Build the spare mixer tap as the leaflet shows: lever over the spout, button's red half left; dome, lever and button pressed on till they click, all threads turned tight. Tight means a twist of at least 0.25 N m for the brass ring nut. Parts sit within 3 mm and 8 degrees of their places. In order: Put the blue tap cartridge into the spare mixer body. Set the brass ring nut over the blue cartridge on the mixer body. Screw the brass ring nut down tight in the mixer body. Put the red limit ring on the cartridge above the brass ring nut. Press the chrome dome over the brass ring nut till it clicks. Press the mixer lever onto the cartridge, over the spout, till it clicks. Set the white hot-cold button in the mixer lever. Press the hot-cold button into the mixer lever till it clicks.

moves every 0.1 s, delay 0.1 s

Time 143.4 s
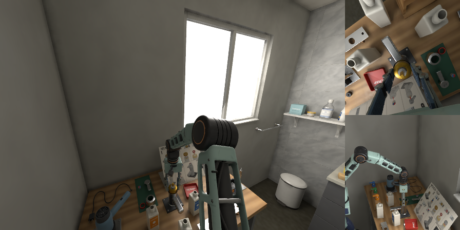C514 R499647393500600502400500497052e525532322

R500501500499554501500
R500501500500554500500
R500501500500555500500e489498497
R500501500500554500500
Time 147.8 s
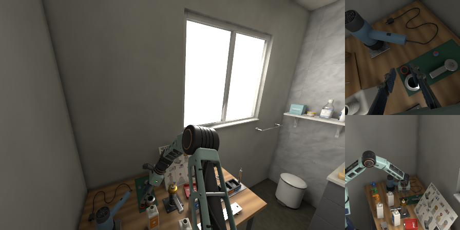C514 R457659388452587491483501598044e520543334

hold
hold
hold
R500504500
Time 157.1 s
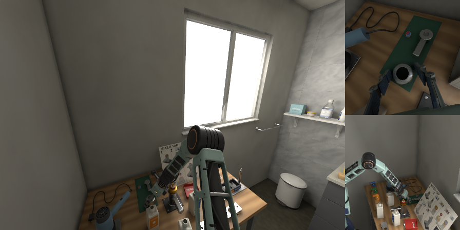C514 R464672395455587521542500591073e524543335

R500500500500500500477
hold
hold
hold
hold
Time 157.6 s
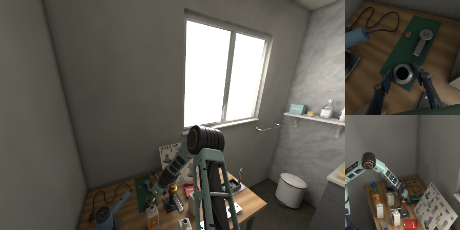C514 R464672395455587521542500591058e524543335

hold
hold
R500500500500500500490
hold
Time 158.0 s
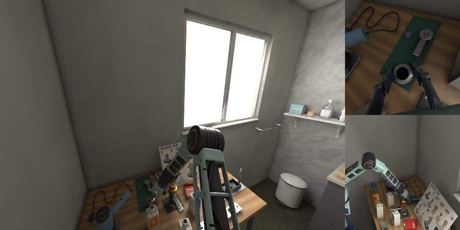C514 R464672395455587521542500591057e524543335

hold
hold
hold
R500496500500501500500
R500491500500502500500
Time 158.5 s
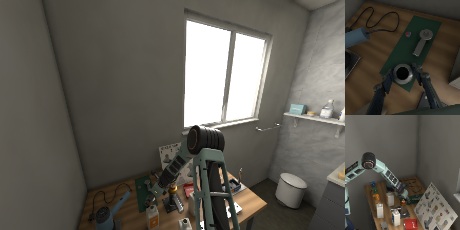C514 R464672395455587521542500591057e524543335

R501483500500504500500
R502475500500507500500
R507468500500511500500
R513464500500514499500
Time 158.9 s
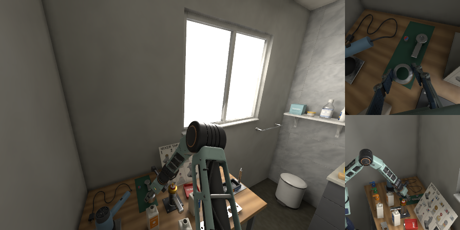C514 R465664394456586525550500587057e522538329

R518461500500515499500
R522459500500516500500
R527458499500516500500
R530458499500517499500
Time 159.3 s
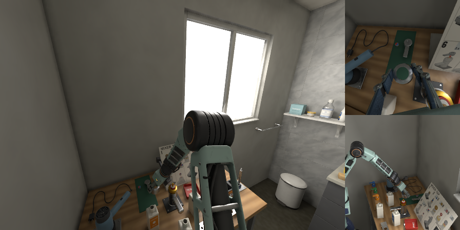C514 R473646394463586535569500573057e518526314

R530464499500517499500
R531471500500517499500
R534483499500516500500
R535490499500514500500
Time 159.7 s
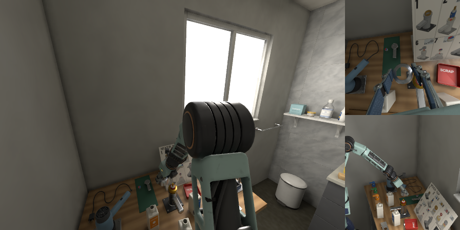C514 R485633394472586543583500555057e515518298

R532499499500512499500
R526505499500509499500
R515508500500506499500
R506508500500504500500
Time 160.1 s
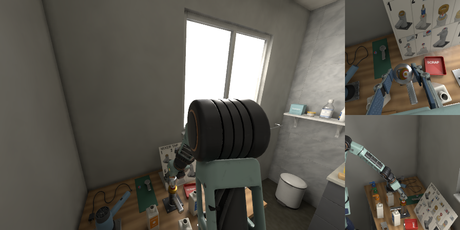C514 R499632393480586548592500538057e516516293

hold
hold
hold
R499504500
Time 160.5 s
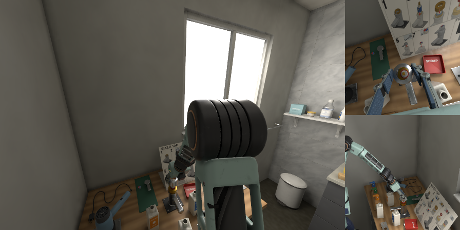C514 R500633393482586548593500536057e516516294

R499509500
R500515501
R500518501
R499518500499500501500
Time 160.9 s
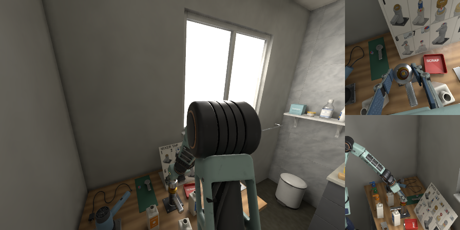C514 R500637393482586548593500536057e516517297

R500515500
R500512500
R500511500
R500510500
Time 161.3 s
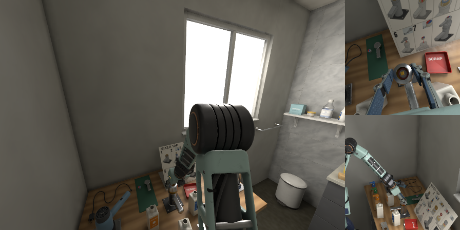C514 R499644393481586547593501536057e518519302

R500508500
hold
R500501501
hold
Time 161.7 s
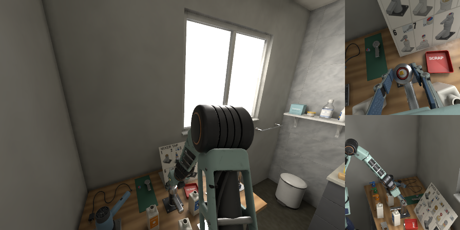C514 R499647393481586547593501536057e520520305

hold
R500504501
R500508501
R500512501500500500500
R500515501
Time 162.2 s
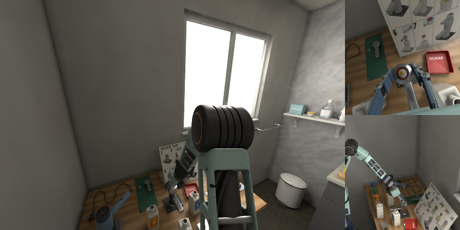C514 R499647394481586548593500536057e521521306

hold
hold
R500510501
R500506501
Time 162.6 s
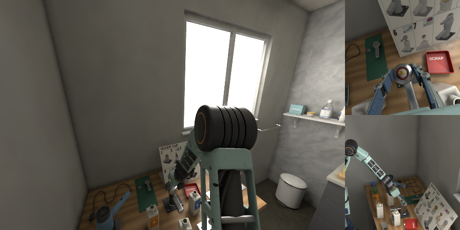C514 R499647394481585549593500536057e522521307

R500502501
R500498501
R500497501
hold
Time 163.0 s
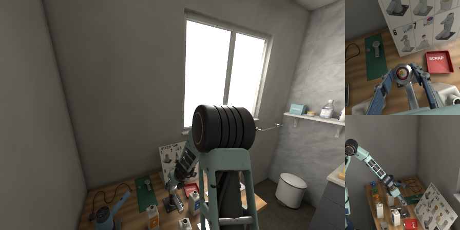C514 R499647393481586548593500536057e520520304

hold
R500498501500500500516
R500500501
hold
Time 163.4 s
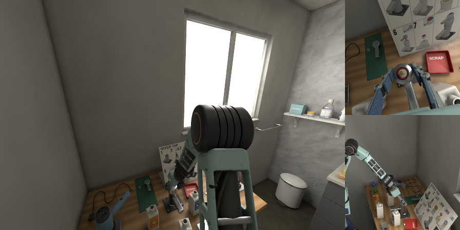C514 R499647393481586548593500536059e520520304

hold
hold
hold
hold
R500497499
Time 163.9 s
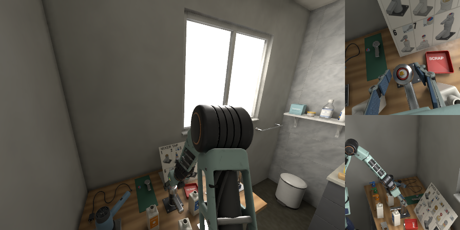C514 R499647393481586547593500536073e520521305

R501492498501499501500
R500485498502499501500
R498481499503498501482
R488484505504497502500e506497492
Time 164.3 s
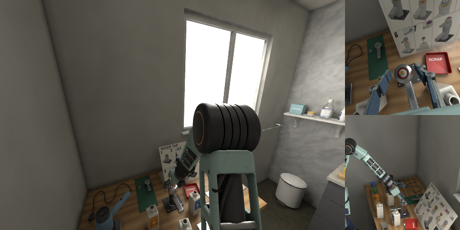C514 R499642393480585549593500538073e520519302

R479492512504497503500e510502505
R474499518505496504500e517507516
R472504519506496504500e528513523
R470509521506496503500
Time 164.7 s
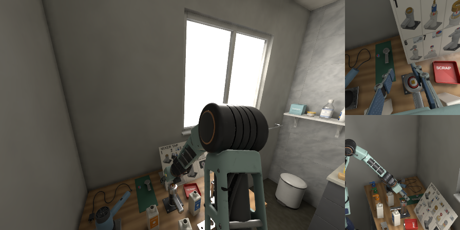C514 R490640398474581553590501543055e524520303

R466513524506496503500
R461516527507496504500
R460518529507496505500e532545549
R461519527507496504500e519546545
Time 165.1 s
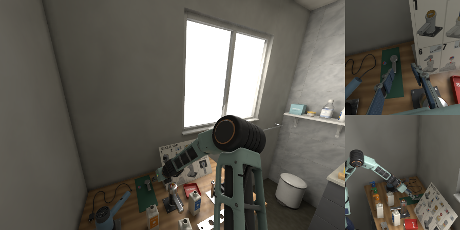C514 R475646408467575558588501548055e539531319

R463520524506496503500
R470521521506496503500
R476520518506496503500
R482520514505497503500
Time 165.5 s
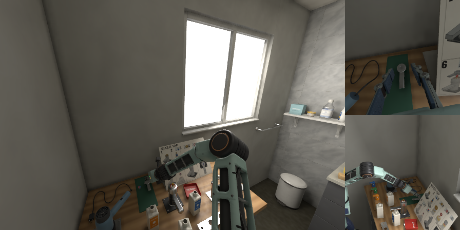C514 R461654419461568562585500553055e544550335

R489519510504498503500
R494515505502498502500
R498510503
R499505501501499500500
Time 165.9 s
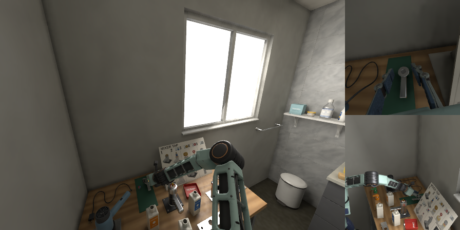C514 R457661423457564564583500556055e547564343

hold
R500500500
hold
R499501500
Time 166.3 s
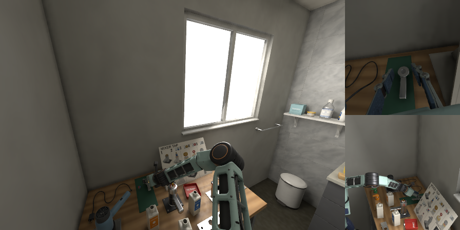C514 R456662423456563564583500557055e548566344

R499505501
R497510503
R495517506
R494521508
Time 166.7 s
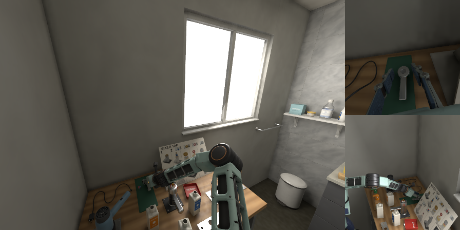C514 R455665424456563564582500557055e548568345

R495519507
R497513505
R498506502
hold
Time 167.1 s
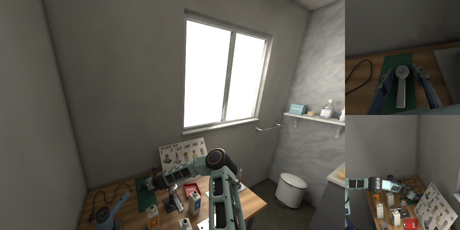C514 R454671427456563564582500557055e546575348

hold
R500500500500500500478
R500500500
hold
hold
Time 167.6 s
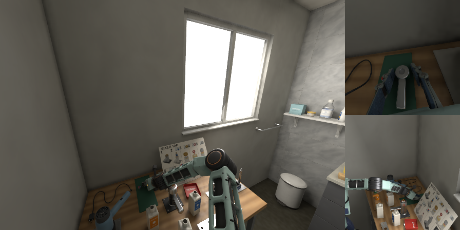C514 R453672427456563564583500556052e546576349

hold
hold
hold
R500500500500500500490
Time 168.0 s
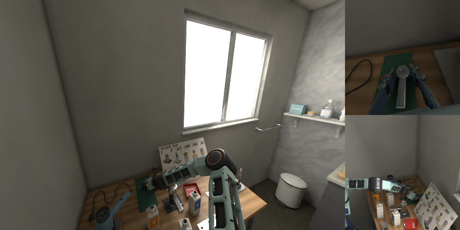C514 R453672427456563564583500557041e546576349

hold
hold
hold
hold
R500496500
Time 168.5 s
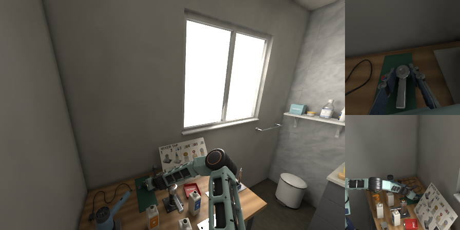C514 R453672427456563564583500556040e546576349

R500491500
R500483500
R502476499
R508472494
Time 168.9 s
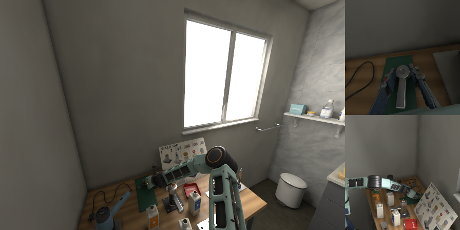C514 R453667427456563564582500557040e545572347

R515470489
R522470484501499500500
R527471481
R529472480
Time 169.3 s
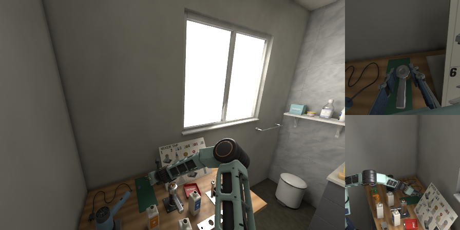C514 R461655421456563564582499557040e550560340

R529471479
R532469477500499501500
R534467475
R536468475
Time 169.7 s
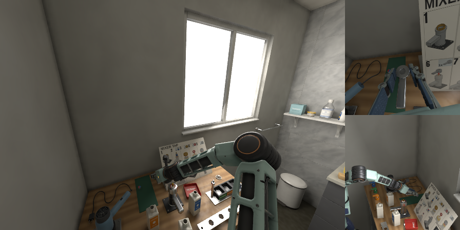C514 R472644412456563564582499557040e559548326

R534472475501499500500
R532477477
R530481479
R528487480
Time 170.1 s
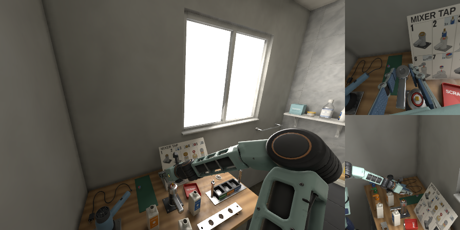C514 R488632400455563564581499558040e567537306

R527492480
R524498483501499501500
R519504487
R511507493
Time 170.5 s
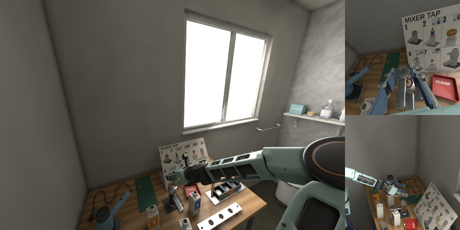C514 R498629393455562564581499559040e574535292

R503507498
R500505500
R500502500500500499500
hold
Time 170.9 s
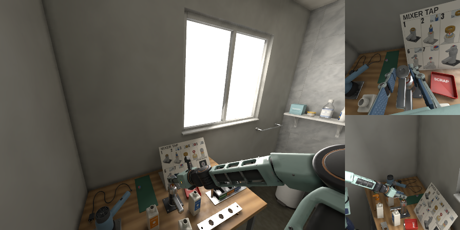C514 R501632391454562564581499559040e578538290

hold
R501501499
R502502498500499500500
R502505497
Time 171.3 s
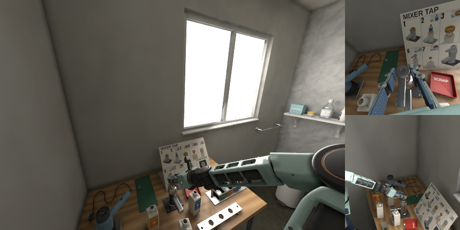C514 R501633391455562564581499559040e577538290

R501508498500499500500
R500509499
R500509500
R500508500
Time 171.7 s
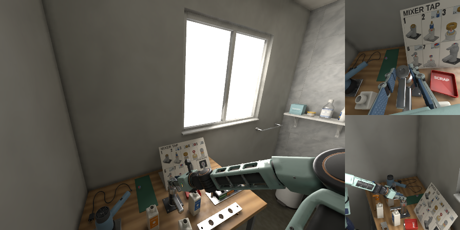C514 R501636390454562563580499560040e580541291

R500507500
R501506500499500500500
hold
hold
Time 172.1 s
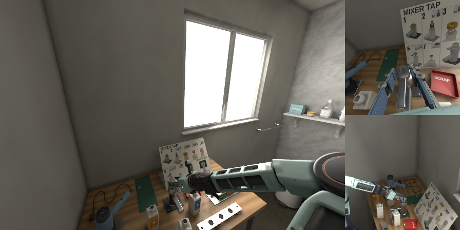C514 R501637390453561563580498561040e582544293

R500508500
R500511500
R500514501
R500516501
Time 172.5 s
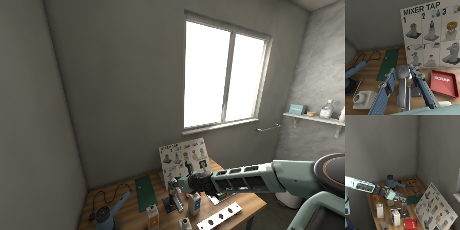C514 R501637390453561564580498560041e583544294

hold
hold
R499503502
R499499502
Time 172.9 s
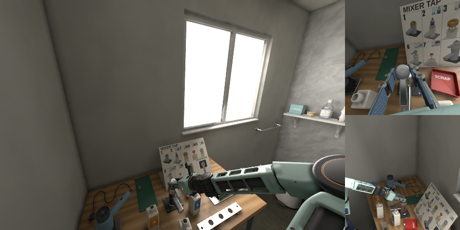C514 R501639390453561563580498560040e584546294

R499494502
R500491502
R500492502
hold
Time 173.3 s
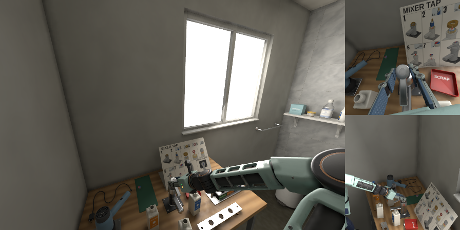C514 R501637390454563563580499560040e581542293

hold
hold
R500495500
R500491500
